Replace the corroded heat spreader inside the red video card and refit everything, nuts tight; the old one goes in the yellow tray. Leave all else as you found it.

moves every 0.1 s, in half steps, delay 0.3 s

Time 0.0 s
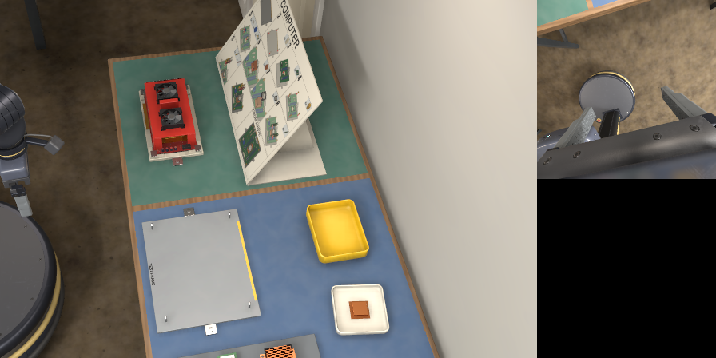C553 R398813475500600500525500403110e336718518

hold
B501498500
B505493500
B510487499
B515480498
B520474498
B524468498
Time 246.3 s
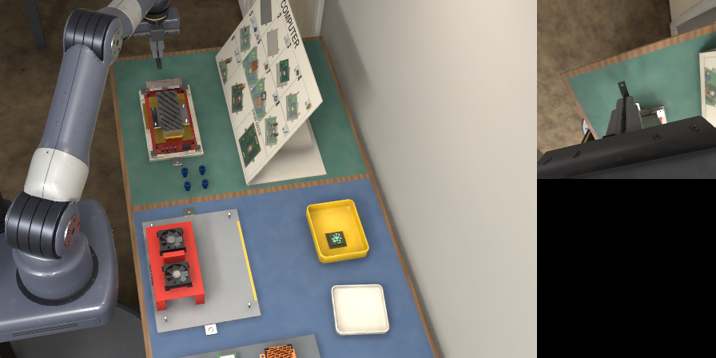C553 R452843602500600501598500521003e432758526

R544498408
R544498408
R543498412498500499500
R537502425
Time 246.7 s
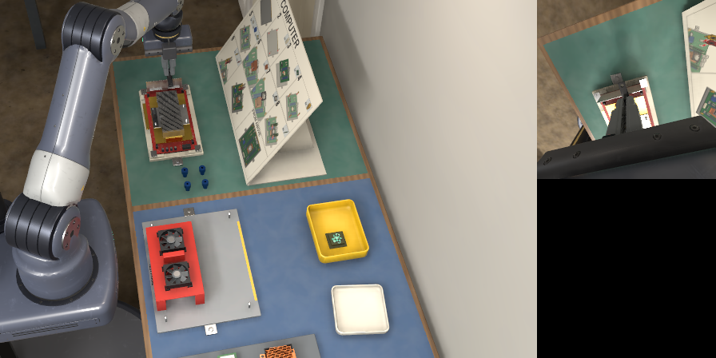C553 R461841584500600501598500521003e435745514

R528510443
R515516467
R503516488
R499510498
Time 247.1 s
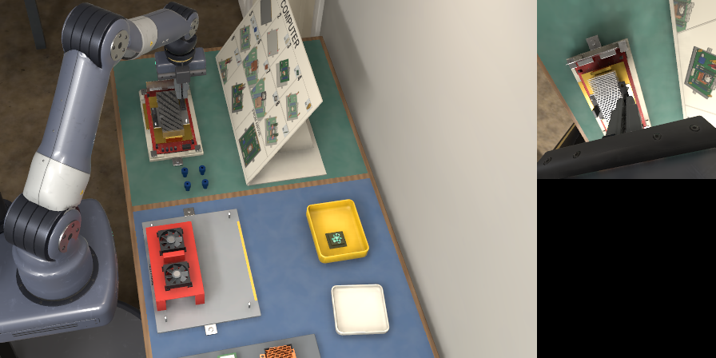C553 R470842566500600500598500520003e439736504

hold
hold
R501500498
R501502498
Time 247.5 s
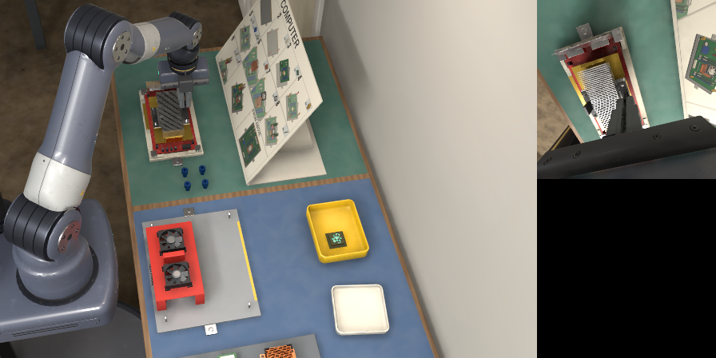C553 R471845564500600500598500521003e440736503

R501506498
R499508498
R499508498
R499508498
R501508498
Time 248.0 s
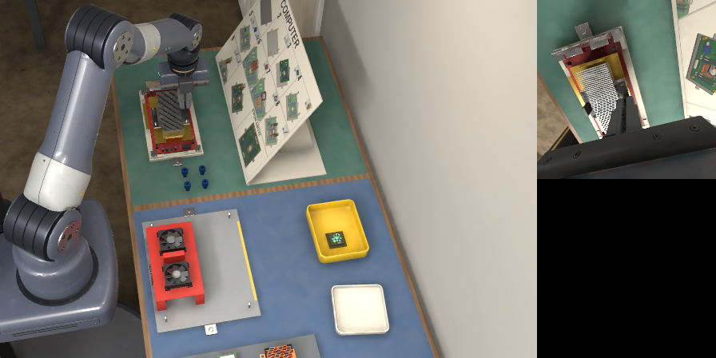C553 R471846564500600500598500521003e440737503

R501508498
R501506498
hold
R499498498
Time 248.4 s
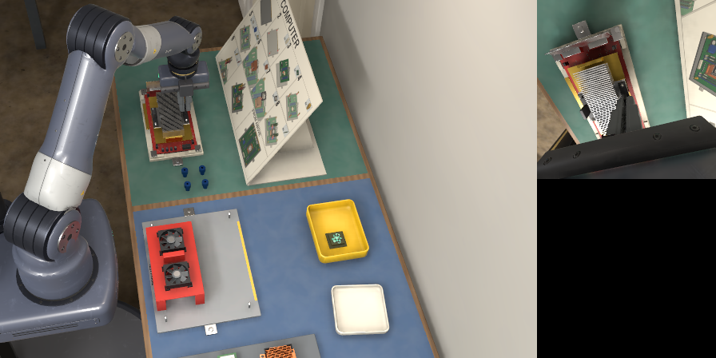C553 R471848564500600500598500521003e441737504

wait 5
R500498500500500500512
hold
hold
hold
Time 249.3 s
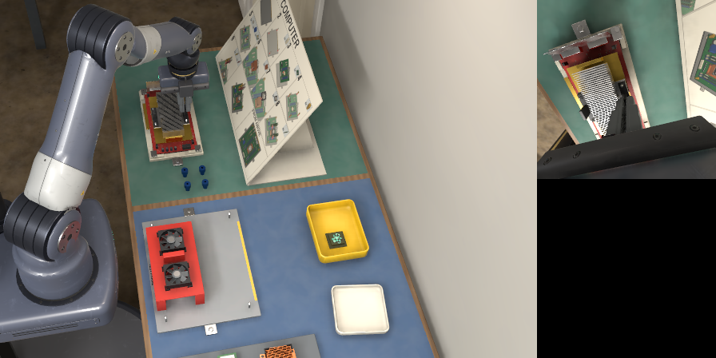C553 R471849564500600500598500521003e441738504

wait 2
R499490498
R500480494500500500506
R501478475
R503480451
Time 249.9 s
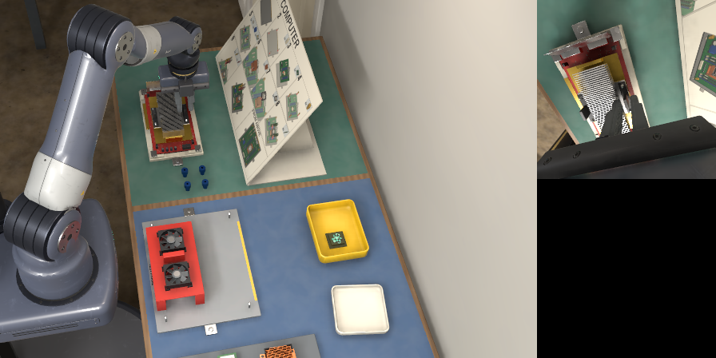C553 R471849564500600500598500521015e441738505

R505486427
R506496410
R506500402
R507498400
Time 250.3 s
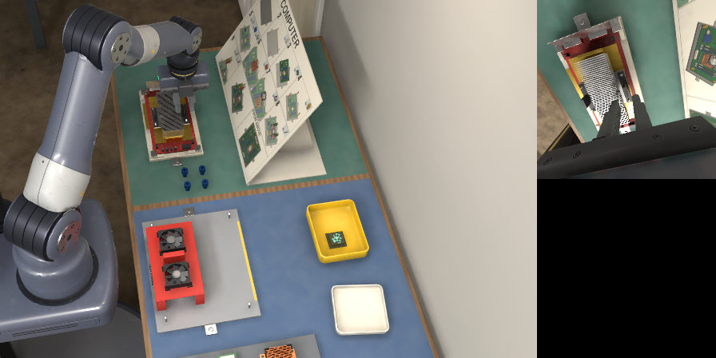C553 R471845559500600500598500521021e440734500

R507498400
R505500406500500500500
R504512424
R504524447
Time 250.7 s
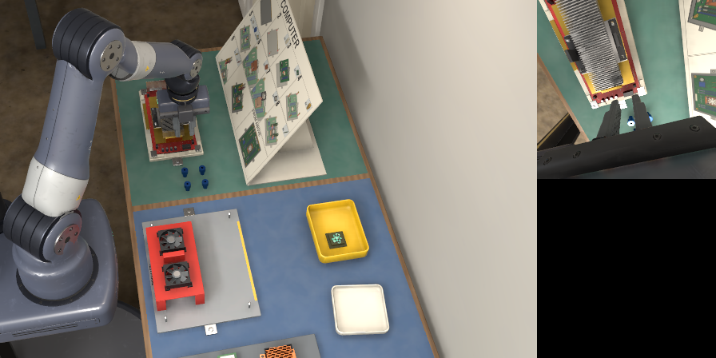C553 R473844538500600500598500521021e439726488

R501526473
R501520490
R501510498
hold
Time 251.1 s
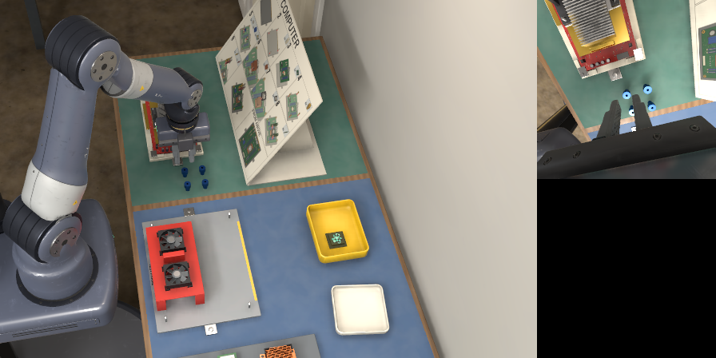C553 R473847522500600500598500521021e439723480

hold
R498508499
R500516500
R500522500
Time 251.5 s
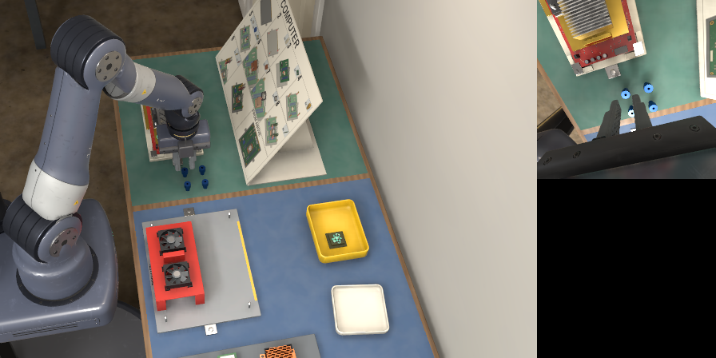C553 R474850521500600500598500521021e440724482

R501524498
R499522498
R501516498
R499508498
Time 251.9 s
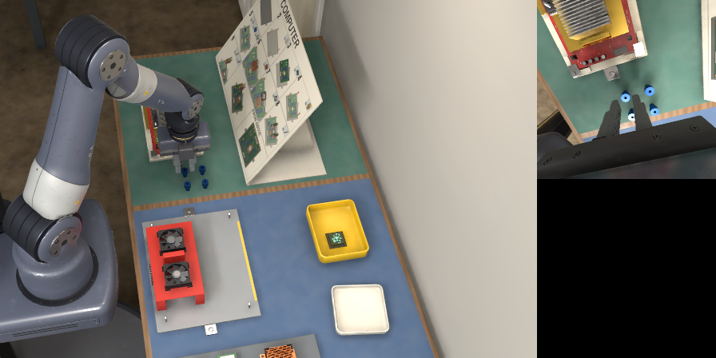C553 R474853521500600500598500521021e442725484

hold
hold
R500498500500500500489
hold
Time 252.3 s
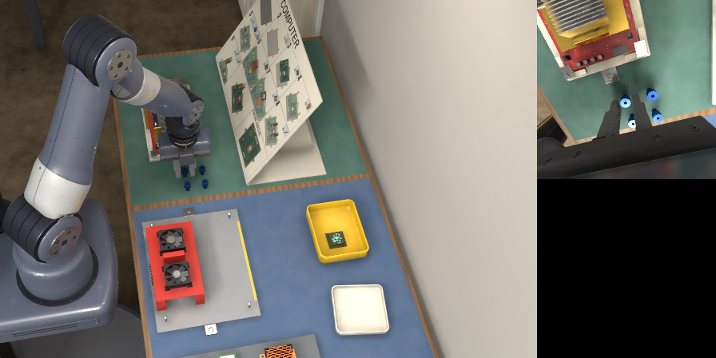C553 R474857521500600500598500521021e444727486

R501500498
hold
hold
R499500498500500500496
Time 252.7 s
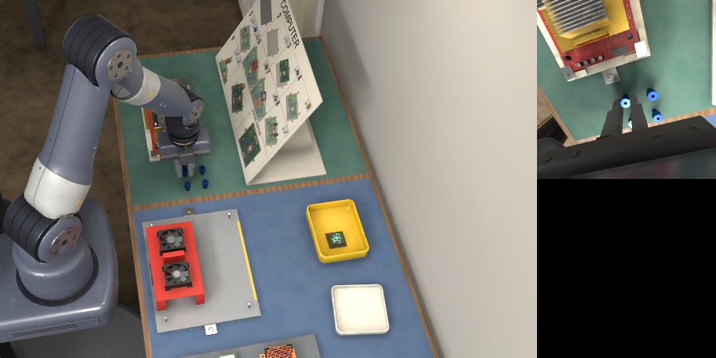C553 R474857521500600500598500521014e444727486

R499500498501500498505
hold
hold
R501488498
R501474498
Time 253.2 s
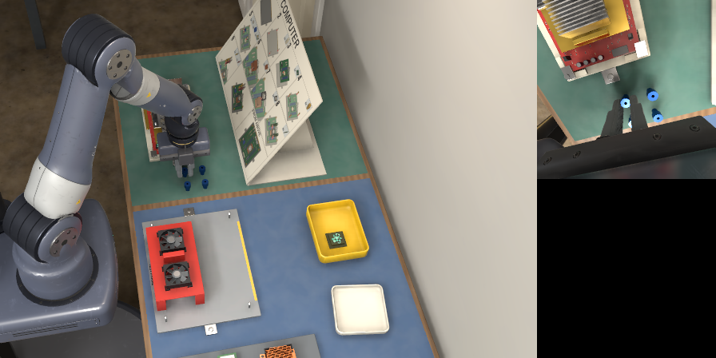C553 R474857521501600500598499521014e443727486

R501450498
R498434501500498500500
R487440517499482502500
R477456539499466502500
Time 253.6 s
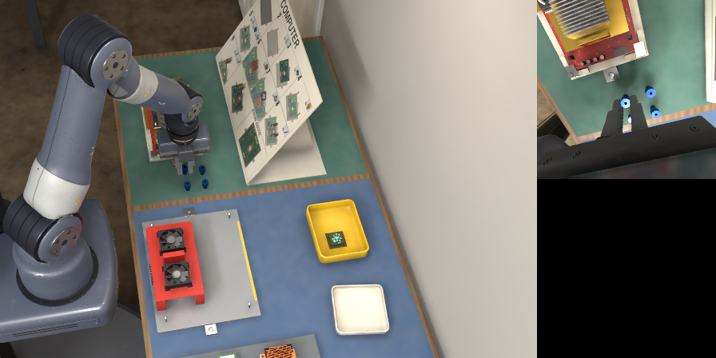C553 R474853521500600500598500521014e442726484

R469476554500454500500
R462492562502446501500
R461500566502444501500
R462500564500444500500
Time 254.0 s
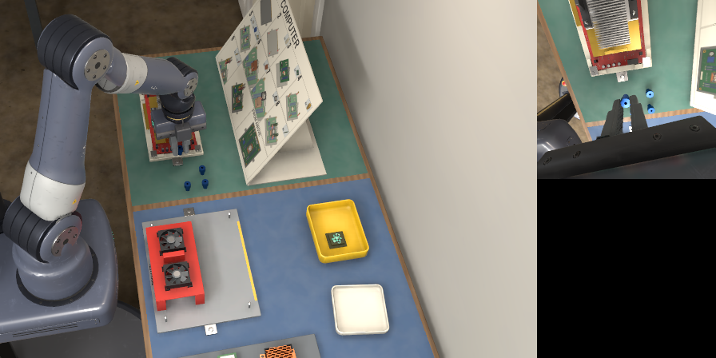C553 R470841527500600500593500538014e436722480

R462498564500444500500
R462500562502446501500
R466508555502452501500
R474516543500462500500
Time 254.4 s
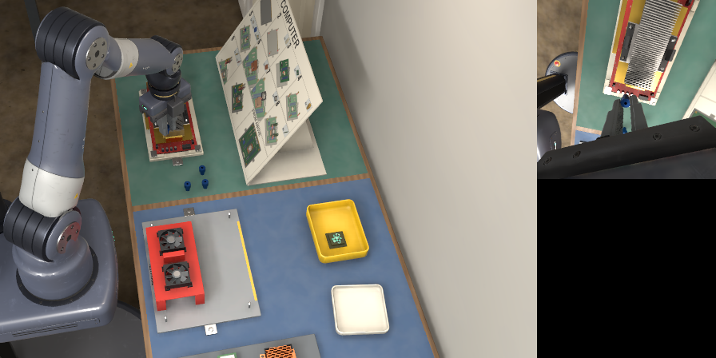C553 R462841542500600500568500573014e433724487

R485522523500478500500
R496522507
R501514498
hold
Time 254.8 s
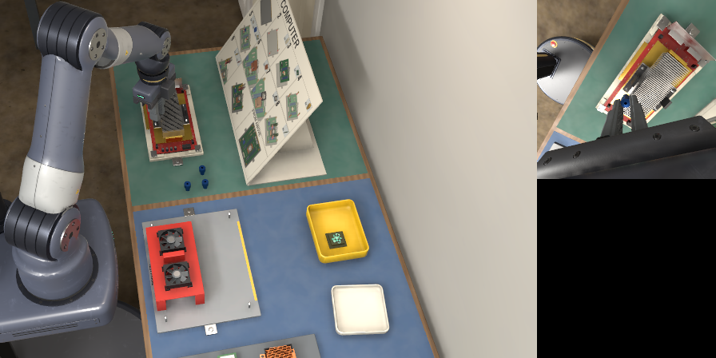C553 R455843553500600500541500591014e431728494

hold
hold
R499502498
R498506499
R498508499
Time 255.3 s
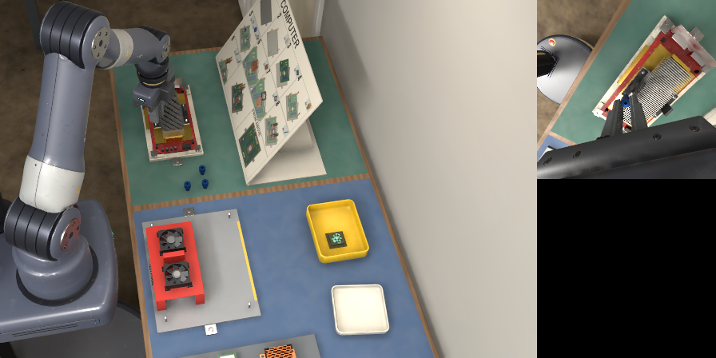C553 R455846554500600500540500592014e432729497

R501508498
R501506498
R501506498502504501500
R499502498502522501500
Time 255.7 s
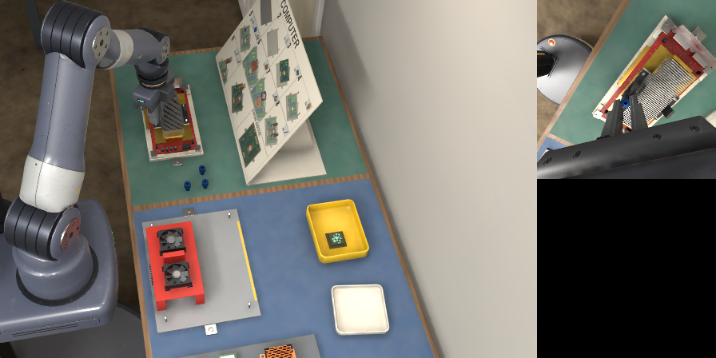C553 R455848554500600500540500592014e432730498

R499502498500544500500
R499502498500572500500
R497502495500596500500
R497502497500610500500
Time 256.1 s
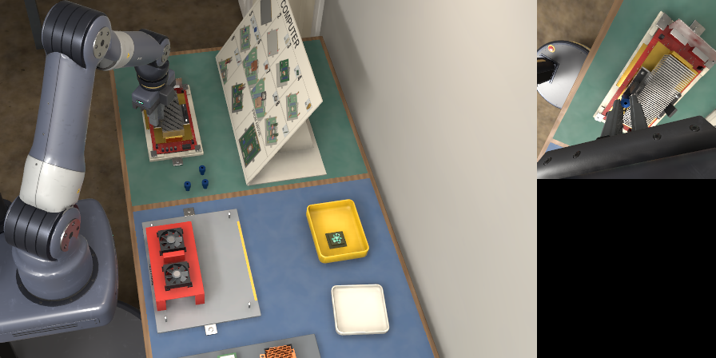C553 R455848554500600501546499589014e432730498

R497502497500616500500
R497502497500618500500
R496502499500616500500
R496502499500618500500
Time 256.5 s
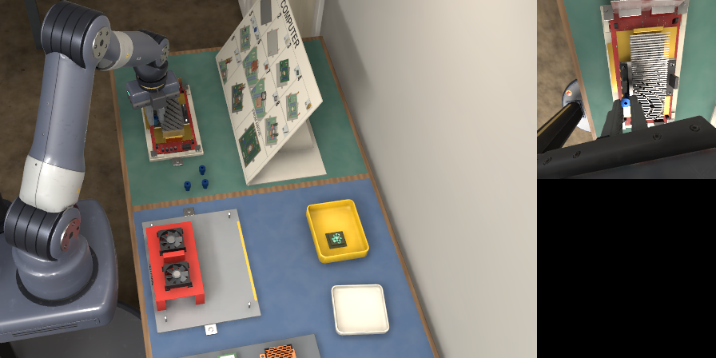C553 R454848553500600500595500531014e432730498

R496502501500610500500
R498502499500568500500
R498502499502526501500
hold
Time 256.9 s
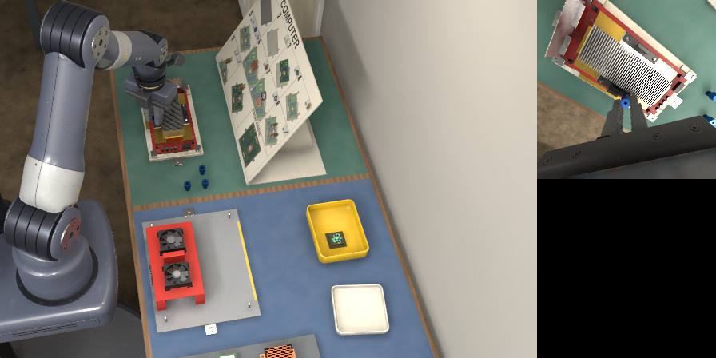C553 R454848553500600500585500447014e432730498

hold
R501500496500454500510
R504500495500406500506
R504498495500390500500
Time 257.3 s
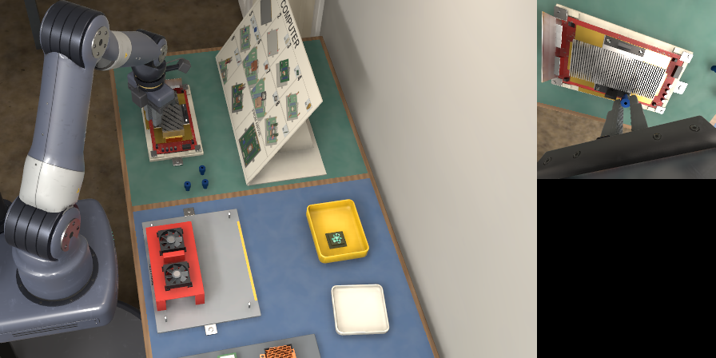C553 R453848553500600500572500431014e432730498

R503498497500390500500
R504498499500392500500
R504498499500390500500
R504498501500390500500
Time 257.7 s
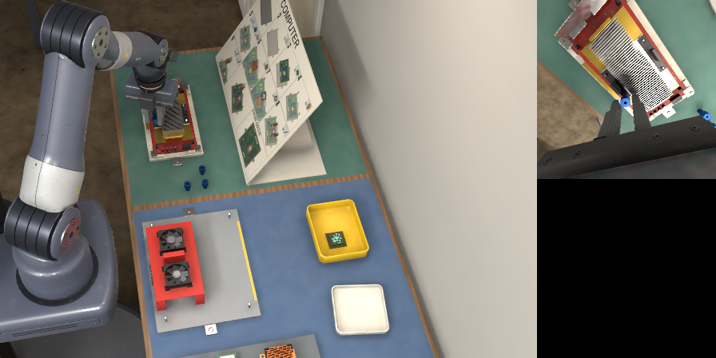C553 R454848553500600500599500489020e432730497

R504500501500388500500
R504500501500390500500
R501498502500406500491
R500498500500486500500
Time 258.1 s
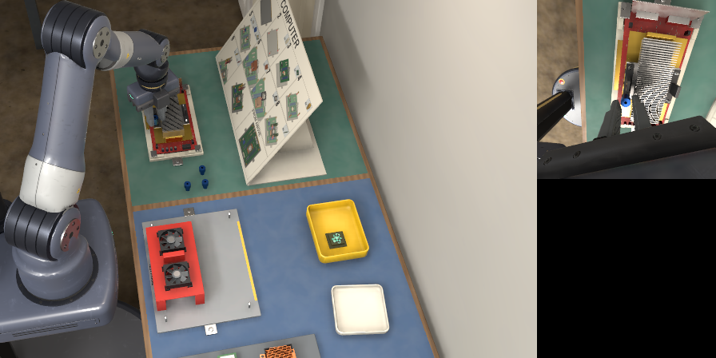C553 R455848553500600500574500567020e432730498

R499498496502572501500
R497498495502612501500
R495498495500618500496
R495498496500618500500
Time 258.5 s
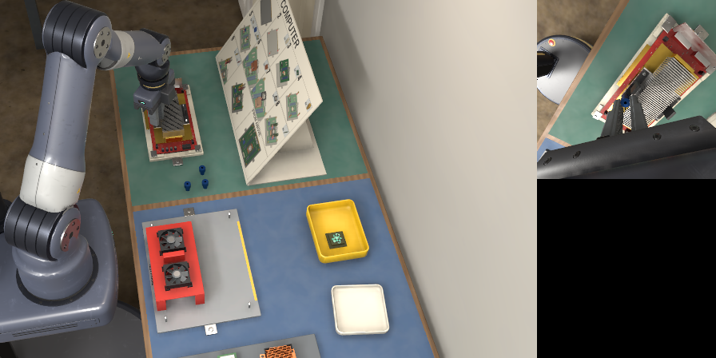C553 R455848554500600500540500592014e433730498

R495498496500618500500
R494498498500618500500
R494498498500618500500
R496498501500618500500
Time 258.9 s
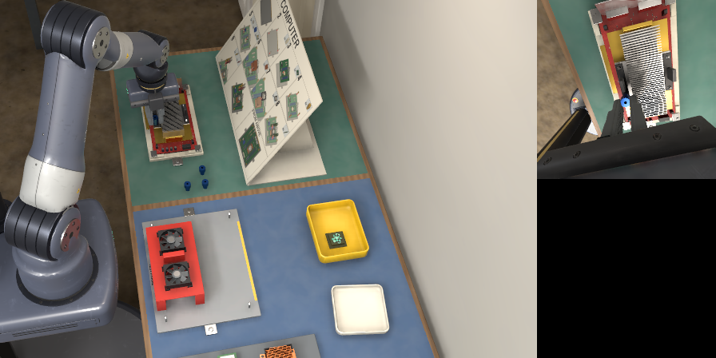C553 R454849553500600500598500517013e432730497

R496498501500600500510
R500498500500518500507
R503498497500430500500
R504500495500390500500
